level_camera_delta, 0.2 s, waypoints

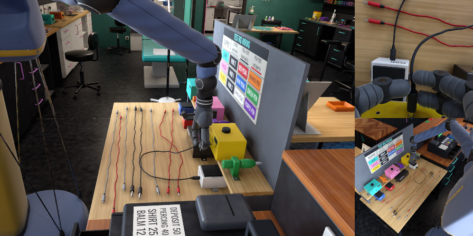R 119 569 952, 1 100 0, -15 0 99, 4, tips 0 -16 158, 15 7 160, -15 15 159. Base. Camera 1501, 2 43 90, 100 -5 0

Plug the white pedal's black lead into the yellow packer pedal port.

R500500500500500500496t500503499i500496498m500498499 B500500500
